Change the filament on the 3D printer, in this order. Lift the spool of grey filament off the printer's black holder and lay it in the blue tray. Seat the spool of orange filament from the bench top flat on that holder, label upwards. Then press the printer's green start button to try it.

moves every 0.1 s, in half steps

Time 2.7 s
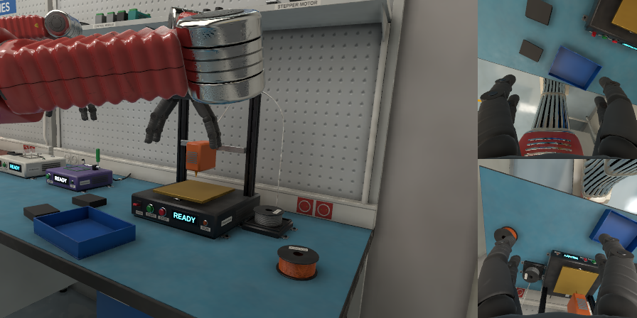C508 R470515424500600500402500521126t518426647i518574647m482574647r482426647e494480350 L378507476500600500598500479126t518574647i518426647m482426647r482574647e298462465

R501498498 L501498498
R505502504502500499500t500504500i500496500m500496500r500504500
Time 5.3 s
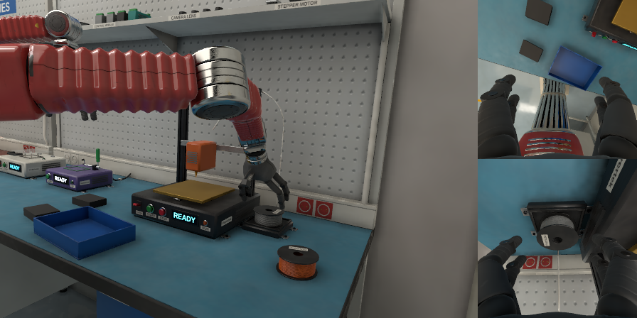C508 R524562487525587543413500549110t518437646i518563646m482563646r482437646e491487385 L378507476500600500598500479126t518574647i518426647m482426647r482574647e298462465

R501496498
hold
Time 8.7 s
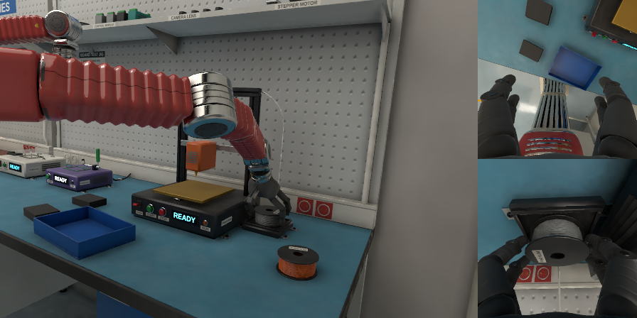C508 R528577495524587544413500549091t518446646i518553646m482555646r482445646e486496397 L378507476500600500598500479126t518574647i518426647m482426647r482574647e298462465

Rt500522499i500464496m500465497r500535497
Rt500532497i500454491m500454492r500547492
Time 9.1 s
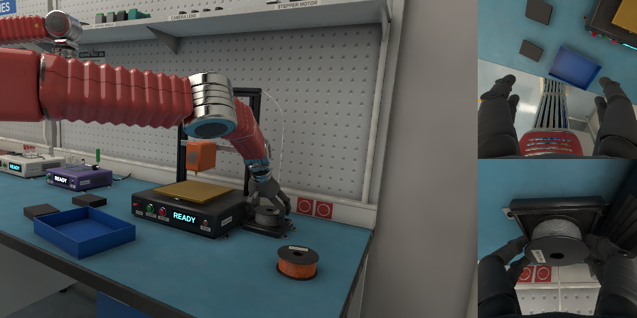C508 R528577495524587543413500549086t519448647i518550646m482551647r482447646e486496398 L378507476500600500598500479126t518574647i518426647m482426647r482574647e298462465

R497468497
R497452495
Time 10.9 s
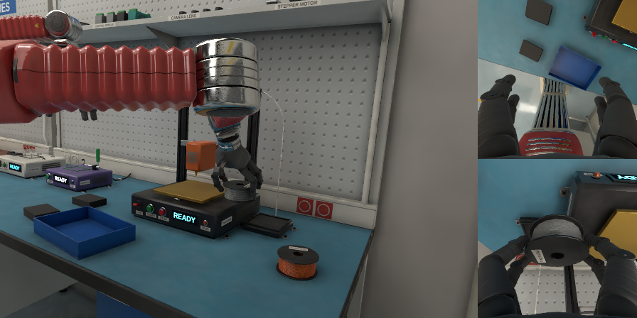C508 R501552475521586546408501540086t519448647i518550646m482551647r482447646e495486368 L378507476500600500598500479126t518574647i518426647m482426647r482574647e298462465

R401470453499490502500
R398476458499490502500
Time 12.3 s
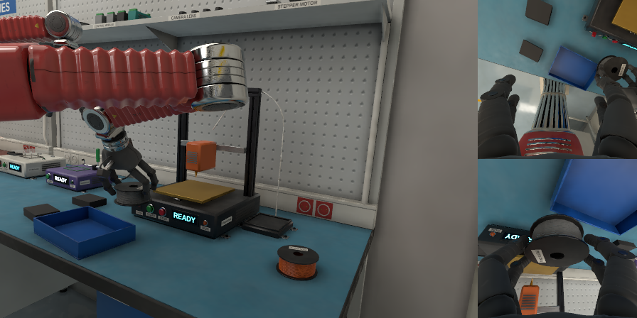C508 R429555461509587549402500519086t519448647i518550646m482551647r482447646e490484386 L378507476500600500598500479126t518574647i518426647m482426647r482574647e298462465

R435508494500494500500e484560547
R431510494500494500500e482582549
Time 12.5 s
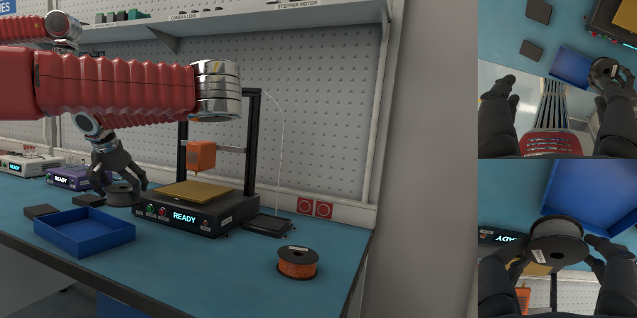C508 R422556460508587549401500517086t519448647i518550646m482551647r482447646e488490392 L378507476500600500598500479126t518574647i518426647m482426647r482574647e298462465

R431510494502494501500e476588547
R426512495502492501500e465594550
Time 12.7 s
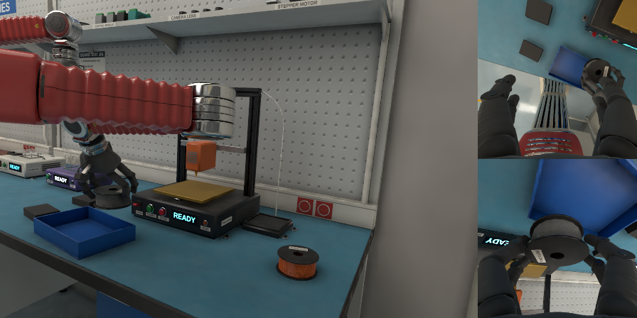C508 R415558460507587550401500514086t519448647i518550646m482551647r482447646e486498397 L378507476500600500598500479126t518574647i518426647m482426647r482574647e298462465

R412514495500492500500e449604560
R416522494500492500500e444594555
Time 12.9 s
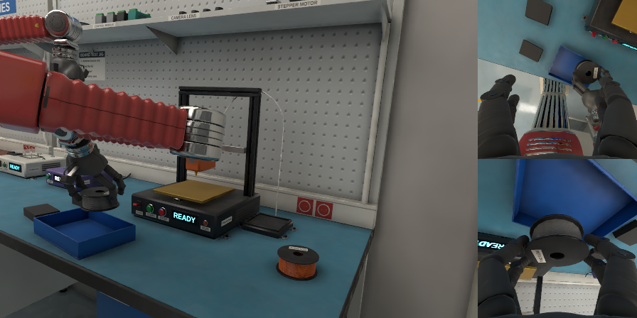C508 R405560460506587549401500511086t519448647i518550646m482551647r482447646e481509403 L378507476500600500598500479126t518574647i518426647m482426647r482574647e298462465

R435532496502494501500e452574536
R461534497502496501500e470550516
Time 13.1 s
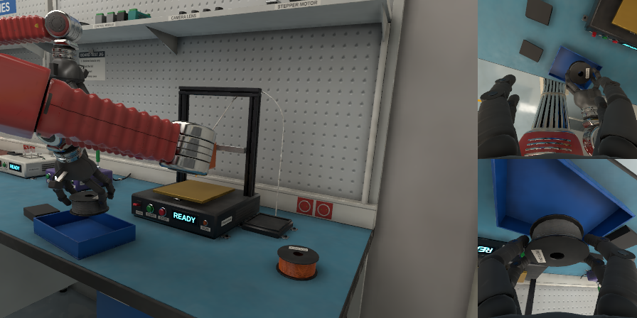C508 R399564460505587550400500510086t519448647i518550646m482551647r482447646e476517407 L378507476500600500598500479126t518574647i518426647m482426647r482574647e298462465

R480530496
R494518498
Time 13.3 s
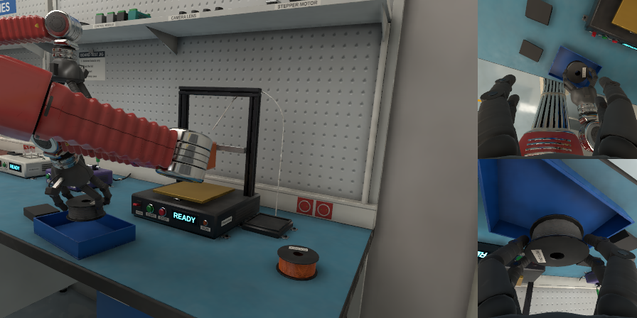C508 R398567460505587550400500509086t519448647i518550646m482551647r482447646e474521408 L378507476500600500598500479126t518574647i518426647m482426647r482574647e298462465

hold
hold
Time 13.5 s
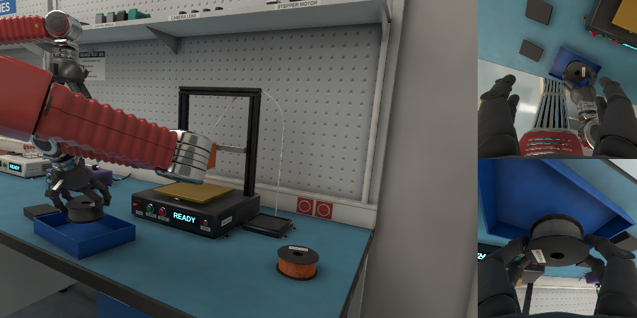C508 R398568460504587550400500509086t519448647i518550646m482551647r482447646e474522408 L378507476500600500598500479126t518574647i518426647m482426647r482574647e298462465

hold
R499506496
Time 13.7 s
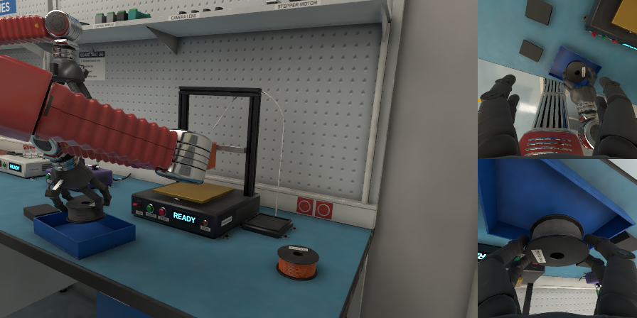C508 R398568460504586550400500509086t519448647i518550646m482551647r482447646e474522408 L378507476500600500598500479126t518574647i518426647m482426647r482574647e298462465

R499518496e497524489
R499532496e495540482
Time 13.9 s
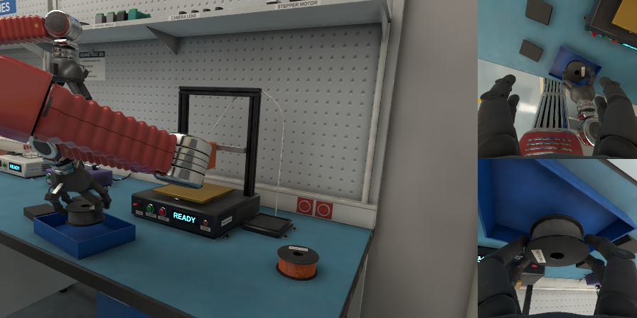C508 R398571459504587550400500509086t519448647i518550646m482551647r482447646e474524407 L378507476500600500598500479126t518574647i518426647m482426647r482574647e298462465

R499538498e492538483
R499536498
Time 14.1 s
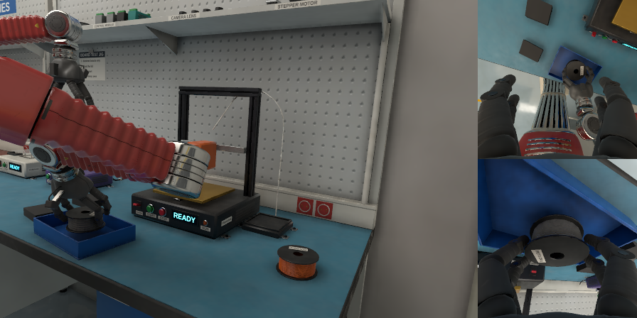C508 R398575459504587550400500509086t519448647i518550646m482551647r482447646e473528405 L378507476500600500598500479126t518574647i518426647m482426647r482574647e298462465

R501530498
R501520498
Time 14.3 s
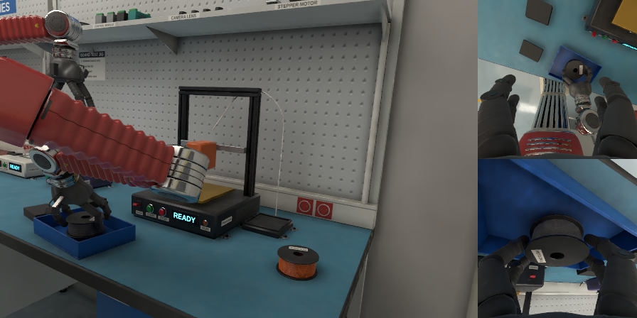C508 R398579459504587550400500509086t519448647i518550646m482551647r482447646e473530404 L378507476500600500598500479126t518574647i518426647m482426647r482574647e298462465

R501512498e496518491
R499504498
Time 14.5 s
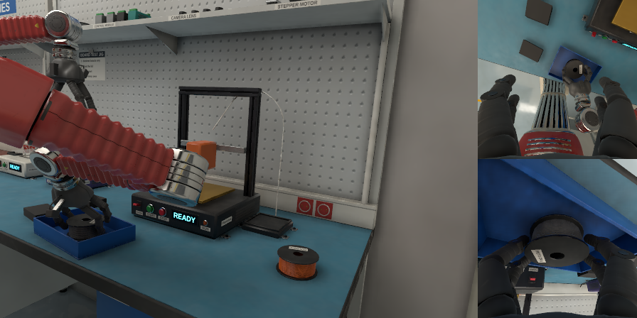C508 R398580459504587550400500509086t519448647i518550646m482551647r482447646e473531403 L378507476500600500598500479126t518574647i518426647m482426647r482574647e298462465

hold
hold
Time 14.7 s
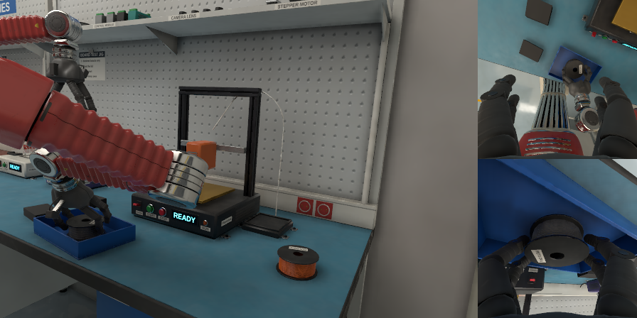C508 R398580459504587550400500509086t519448647i518550646m482551647r482447646e472532402 L378507476500600500598500479126t518574647i518426647m482426647r482574647e298462465

hold
R499498498t500515500i501477499m501477499r501524499
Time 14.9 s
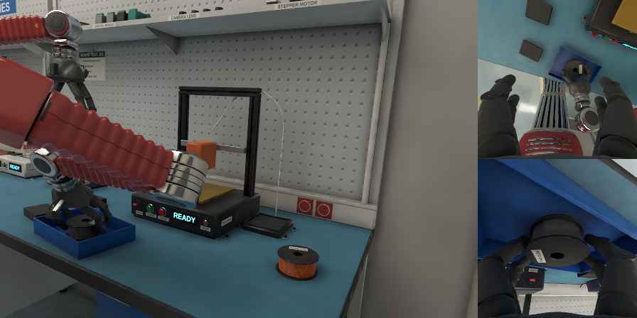C508 R398581459504587550400500509086t519448647i518550646m482551647r482447646e472532402 L378507476500600500598500479126t518574647i518426647m482426647r482574647e298462465

Rt500499500i500500501m500500501r500500501
Ri500501500m500501500r500499500
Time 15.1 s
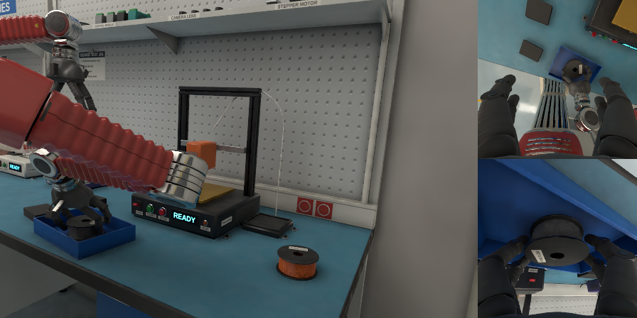C508 R398581459504587550400500509089t519447647i518551647m482553647r482445647e472532402 L378507476500600500598500479126t518574647i518426647m482426647r482574647e298462465

hold
R501494498t499500500i500500499m500500499r500500499
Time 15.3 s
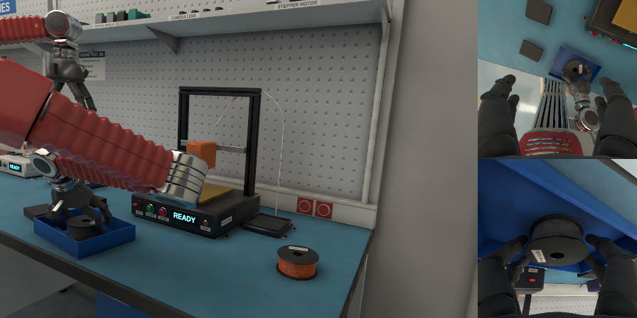C508 R398581459504587550400500509090t519446647i518552646m482554647r482444646e472532402 L378507476500600500598500479126t518574647i518426647m482426647r482574647e298462465

R501490498t500499500i500501500m500501500r500499500
R499476498t500495500i500504500m500504500r500496500
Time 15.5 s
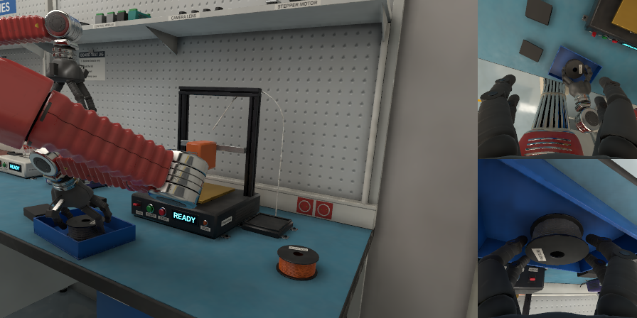C508 R398580459504587550400500509092t519445647i518553646m482555646r482443646e472532402 L378507476500600500598500479126t518574647i518426647m482426647r482574647e298462465

R499460496t500491499i500510500m500508500r500492500
R502434494t500490499i500511500m500510500r500491500
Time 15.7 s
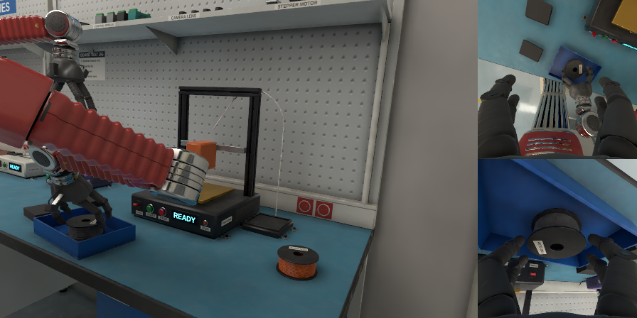C508 R398575459504587550400500509103t519440646i518558646m482559647r482439646e473531403 L378507476500600500598500479126t518574647i518426647m482426647r482574647e298462465

R509416492500502500500t500494500i500508500m500507500r500494500e508462515
R532414489500506500500t500498500m500503500r500498500e523452498
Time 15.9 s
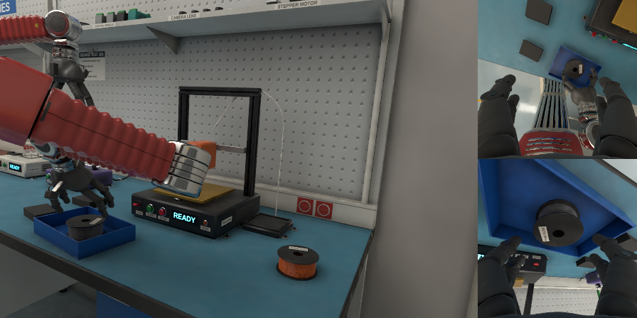C508 R399566458505586550400500510112t519435646i518564646m482564647r482435646e473527405 L378507476500600500598500479126t518574647i518426647m482426647r482574647e298462465

R561426484500510500500r500501500e542450471
R589454480498512499500t500501500e559456434
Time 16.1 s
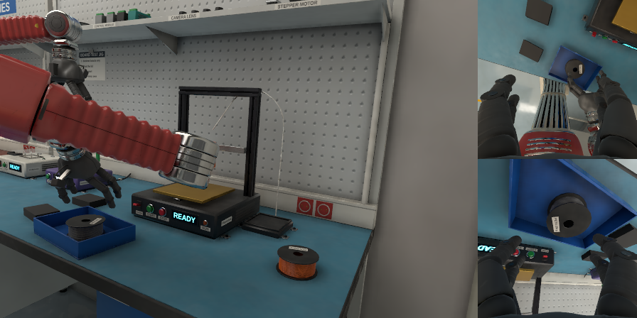C508 R406559457507586550401500514112t519436646i518564646m482564647r482435646e478522402 L378507476500600500598500479126t518574647i518426647m482426647r482574647e298462465

R604478480500514500500e562458410 L501496496
R612492479500516500500e560458395
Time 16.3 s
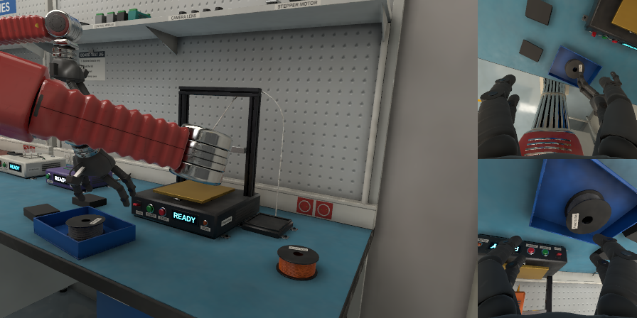C508 R418558455509587549402500519112t519436646i518564646m482564647r482436646e484518393 L378507476500600500598500479126t518574647i518426647m482426647r482574647e298462465

R611496476500518500500e550458394
R612496474500518500500e540454391
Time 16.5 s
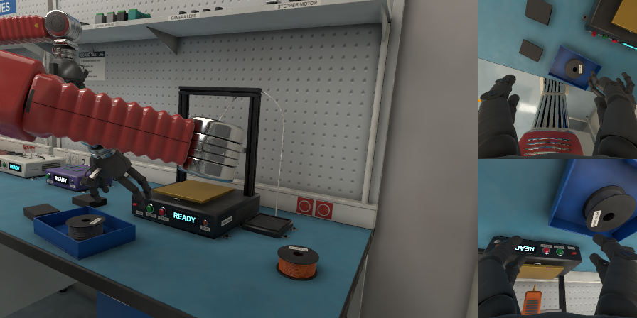C508 R429558452512587548403500525112t519436646i518564646m482564647r482436646e490513382 L378507476500600500598500479126t518574647i518426647m482426647r482574647e298462465

R610498472500518500500e534448389
R609496469501516498500
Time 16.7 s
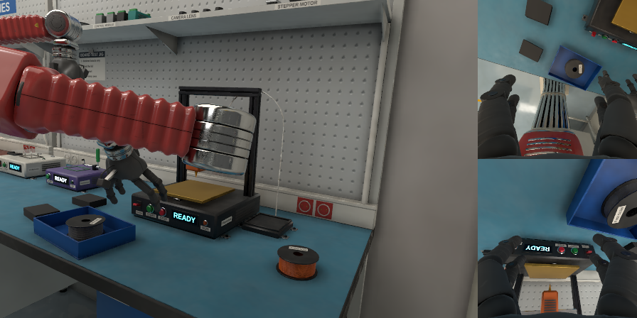C508 R441558449515587548405499531112t519436646i518564646m482564647r482436646e493508371 L378507476500600500598500479126t518574647i518426647m482426647r482574647e298462465

R611496468501516498500
R607496469500516500500
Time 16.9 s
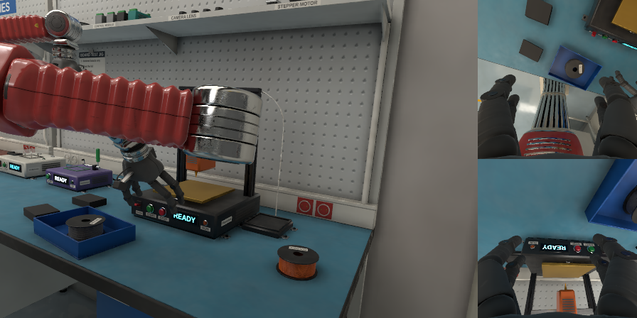C508 R452558446518587547407500536112t519436646i518564646m482564647r482436646e495502359 L378507476500600500598500479126t518574647i518426647m482426647r482574647e298462465

R606498466500518500500
R606496464500518500500
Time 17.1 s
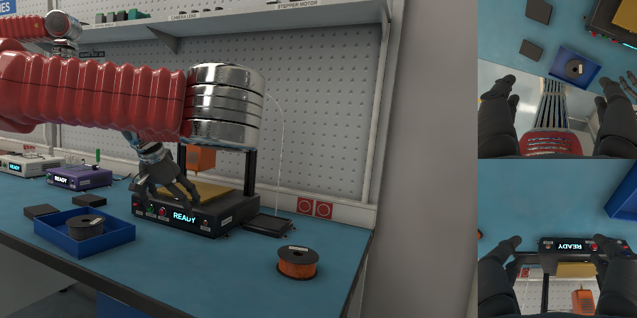C508 R463558443521587545409500542112t519436646i518564646m482564647r482436646e495497349 L378507476500600500598500479126t518574647i518426647m482426647r482574647e298462465

R606496464500516500500
R609496463500516500500
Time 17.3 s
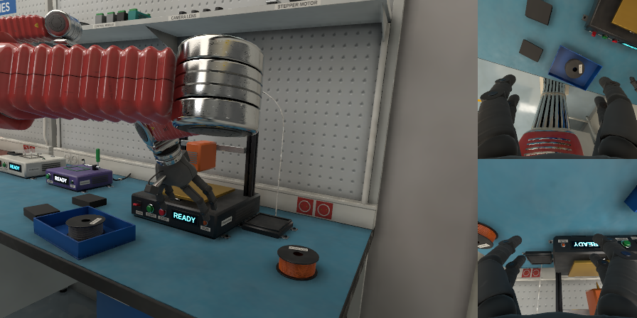C508 R475558439523587544412500547112t519436646i518564646m482564647r482436646e494491341 L378507476500600500598500479126t518574647i518426647m482426647r482574647e298462465

R608496459500518500500
R606496458500518500500
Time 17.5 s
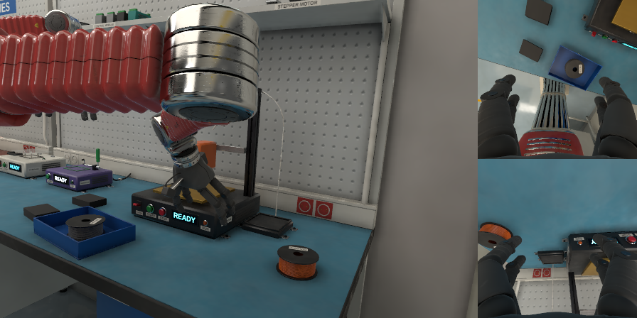C508 R486558435526587543415499553112t519436646i518564646m482564647r482436646e492487335 L378507476500600500598500479126t518574647i518426647m482426647r482574647e298462465

R608496459501518498500
R607496460499516498500e485478458
